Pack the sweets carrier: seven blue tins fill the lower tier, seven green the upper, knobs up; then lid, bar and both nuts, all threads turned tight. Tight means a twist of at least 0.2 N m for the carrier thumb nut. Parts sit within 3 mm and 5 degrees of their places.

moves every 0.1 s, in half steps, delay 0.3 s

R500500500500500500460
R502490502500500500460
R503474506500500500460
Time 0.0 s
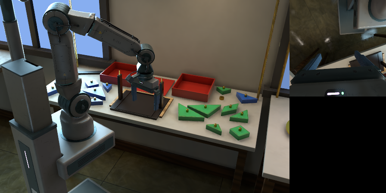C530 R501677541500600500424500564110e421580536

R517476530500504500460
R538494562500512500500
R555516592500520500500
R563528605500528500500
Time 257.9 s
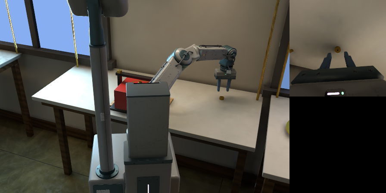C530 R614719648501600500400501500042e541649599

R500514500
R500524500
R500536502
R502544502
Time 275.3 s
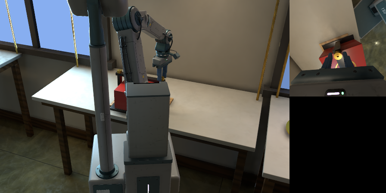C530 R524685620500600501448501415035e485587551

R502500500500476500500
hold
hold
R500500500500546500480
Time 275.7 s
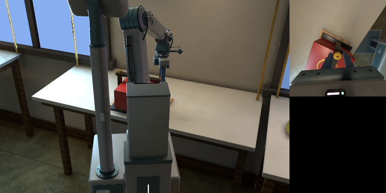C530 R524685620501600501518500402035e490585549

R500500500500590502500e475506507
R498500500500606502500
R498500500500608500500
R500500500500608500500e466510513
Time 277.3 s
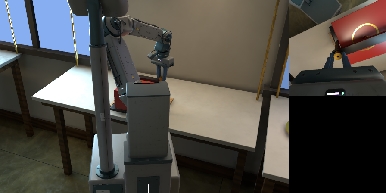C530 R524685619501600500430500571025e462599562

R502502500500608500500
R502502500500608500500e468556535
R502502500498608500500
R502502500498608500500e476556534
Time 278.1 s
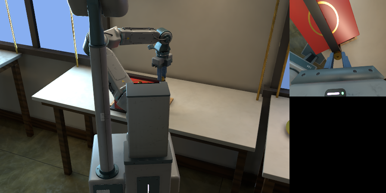C530 R524685620501600501575499566025e446621576

R500502498498602500500
R500502498498564500500
hold
R500502498500504500500
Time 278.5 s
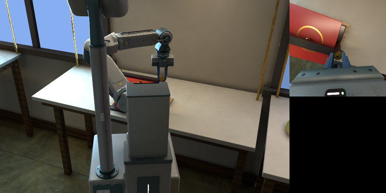C530 R524685620500600501600500491025e444633582

hold
hold
R500502498500450500510
R500502498500400500500e508458481
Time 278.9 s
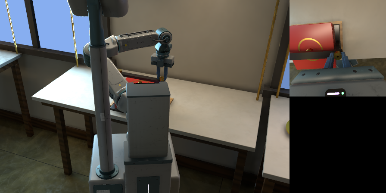C530 R524685620501600501593500463025e443636584

R500502498500382500500
R500500500500382500500
R500498500500384500500e517444470
R500498500500384500500
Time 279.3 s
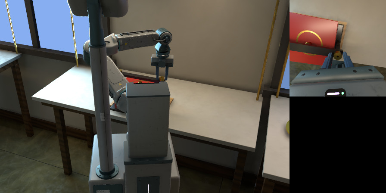C530 R524685619500600501600500498035e444632582

R498500502500382500500e523446468
R500498500502382500500
R500498500502384498500e532444465
R500498500500384498500
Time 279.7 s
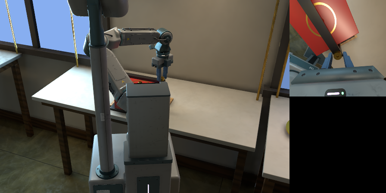C530 R524685619500600500565500576035e448619575

R500500500500384500500e542448466
R502500500500384500500
R502500498500382500500e548452467
R500498500500382500500
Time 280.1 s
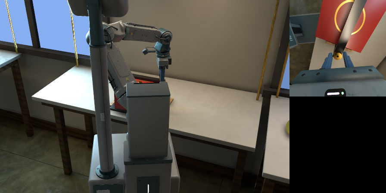C530 R524685620501600500483500599035e454607568

R500500500500384498500
R500500500502384498500e554464469
R500498500500384500500
R500498500500384500500e551476477
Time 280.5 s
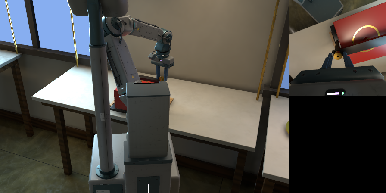C530 R524685620500600500413500549035e465596561

R502498500500384500500
R500500500500384500500
R500500500500384500500e538486484
R500500500502384498500
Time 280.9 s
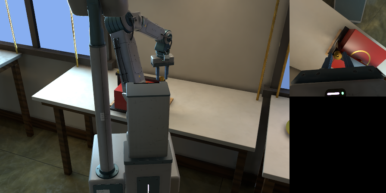C530 R524685620500600501406501465035e477589554

R500500500502382498500
R502498498500390500500e523494492
R500500500500432500500
R498500500500476500500
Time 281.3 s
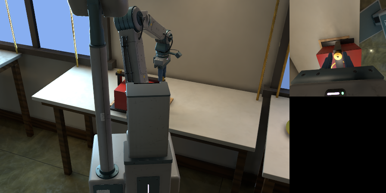C530 R524686620501600501467501405035e486586550

hold
hold
R500500500500546500480
R500500500500592500500
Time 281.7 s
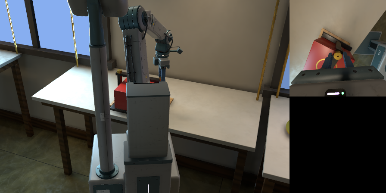C530 R524685620500600501520501402035e489585549

R500502500500608500500e473508511
R500502500500608500500
R500502500500608500500e464512514
R500502502500608502500
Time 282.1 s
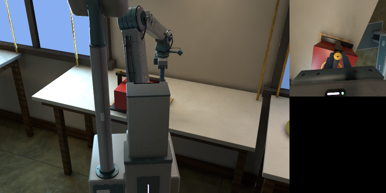C530 R524685620501600501487501401025e487586550

R500502502500608502500e458518520
R500502502500608500500
R500502502500608500500e449526525
R500502502500608500500
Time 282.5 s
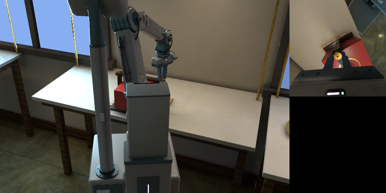C530 R524685619501600501419501442025e480588553

R500502502500608500500e446534531
R500502502500608500500
R500502502500608500500e448544535
R502502502500608500500
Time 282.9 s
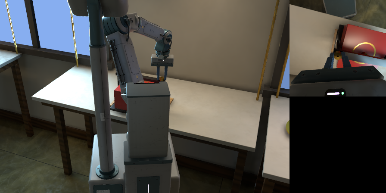C530 R524685619501600501402501519025e470593557

R502502502500608500500e454550535
R502502502500608500500
R502502502500608500500e460554536
R502502500500608500500
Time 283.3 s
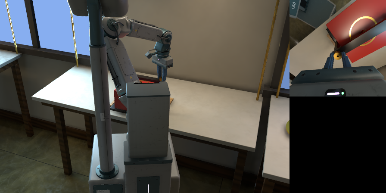C530 R524685619501600501446500584025e459601564

R502502500500608500500e468556537
R502502500500608500500
R502504500498608500500
R502504500498608500500e481558532
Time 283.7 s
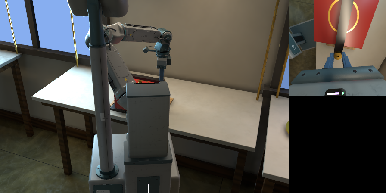C530 R524685619500600501524499597025e451612571

R500504500500608500500
R500504500500608500500e485556529
R500504500500608500500
R500504500498602502500e493550527
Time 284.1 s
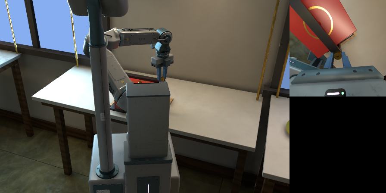C530 R524685620500600501587499550025e446624578

R500504500498564502500
R500504500500522500500
hold
hold
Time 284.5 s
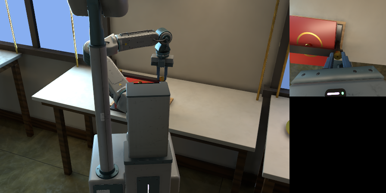C530 R524685620500600501596500473025e443635584

R500500500
hold
R500500500500500500500
hold
R500500500500482500510
R500502500500436500500
R500502500500398500500e508456479
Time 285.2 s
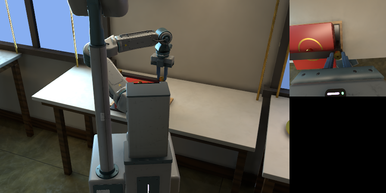C530 R524685620501600501593500463025e443636584

R500500500500384500500
R498500500500382500500
R500500500500382500500e517446470
R500500498500384498500
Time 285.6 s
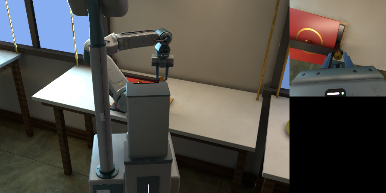C530 R524685620500600501600500505035e444630582

R500500500502384498500e523446468
R500498500502384500500
R502498500500384500500
R500498500500382500500e538448466
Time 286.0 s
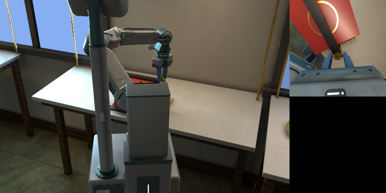C530 R524686620501600500560500580035e448619575

R500500500500382498500
R500500500500384498500
R500498498500384500500e552452467
R502498498500384500500
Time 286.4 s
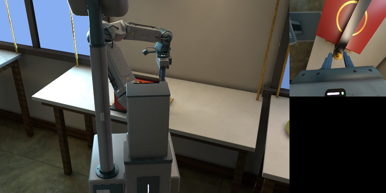C530 R524685620500600501476499597035e455606567

R500500500500384500500
R500500500500384500500e553466471
R500498500500384498500
R500500500500382498500e547476477
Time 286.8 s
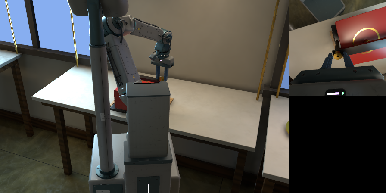C530 R524686620500600501410500544035e466596560

R502500500500384500500
R500500500500384500500
R500498500500384500500e536488484
R500498498500384500500
